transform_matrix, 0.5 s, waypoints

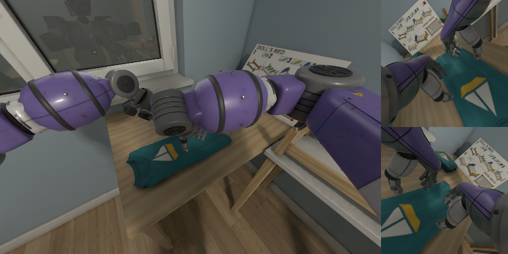R 485 -77 852, 1 0 -100, 74 -67 0, 50, tips 15 15 125, 21 79 125, 4 79 125, -12 80 121. L 563 -10 853, 0 0 -100, -23 97 0, 50, tips 15 -14 124, 21 -79 125, 4 -79 126, -13 -80 121. Base. Head -12 42. Camera 201 -17 1187, 72 -15 -67, -20 -98 0
right matrix: 0.667 0.745 0.008 0.485 0.745 -0.667 0.002 -0.077 0.007 0.004 -1.000 0.852; gripper: 0.050; thumb: 0.015 0.015 0.125; index: 0.021 0.079 0.125; middle: 0.004 0.079 0.125; ring: -0.012 0.080 0.121
left matrix: -0.974 -0.228 0.003 0.563 -0.228 0.974 0.000 -0.010 -0.003 -0.001 -1.000 0.853; gripper: 0.050; thumb: 0.015 -0.014 0.124; index: 0.021 -0.079 0.125; middle: 0.004 -0.079 0.126; ring: -0.013 -0.080 0.121
base: 0.000 0.000 0.000
head: -0.201 0.740

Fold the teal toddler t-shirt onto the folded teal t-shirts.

right matrix: 0.766 0.642 0.014 0.462 0.643 -0.766 -0.015 -0.064 0.001 0.021 -1.000 0.845; gripper: 0.049; thumb: 0.015 0.014 0.125
left matrix: -1.000 0.003 0.000 0.565 0.003 1.000 -0.017 -0.028 0.000 -0.017 -1.000 0.845; middle: 0.004 -0.079 0.125
